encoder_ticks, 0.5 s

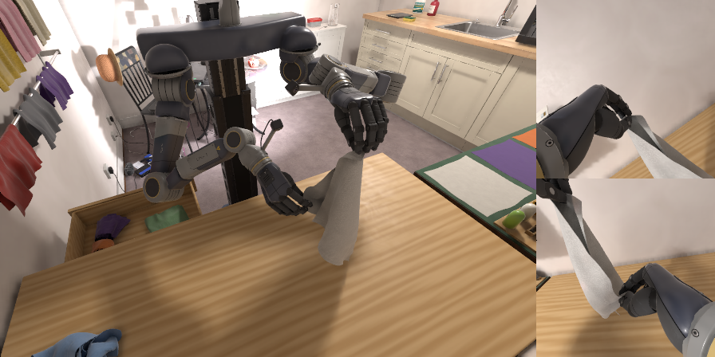R joints 31 41 -72 115 4 -70 93, 517 14 975, 37 65 -67, 92 -35 18, 0, tips 15 42 122, 20 55 125, 4 55 124, -12 51 121, -27 54 109. L joints 41 85 -69 115 23 -68 64, 571 84 1157, 69 -14 -71, -70 14 -71, 0, tips 15 -44 121, 20 -58 124, 4 -59 124, -13 -56 122, -27 -58 110. Torso joints 531. Base. Camera 879 -232 1449, -69 27 -67, 39 92 -3
2398,2510,1227,3361,2092,1255,3104,0,15,42,122,20,55,125,4,55,124,-12,51,121,-27,54,109,2511,3019,1261,3360,2308,1269,2775,0,15,-44,121,20,-58,124,4,-59,124,-13,-56,122,-27,-58,110,531,0,0,2048

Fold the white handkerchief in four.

2422,2636,1264,3395,2232,1156,2966,0,16,48,120,21,52,123,4,56,124,-12,51,121,-27,54,109,2525,3014,1255,3380,2308,1199,2787,1,16,-46,120,20,-56,124,4,-59,124,-13,-57,122,-27,-58,110,531,0,0,2048
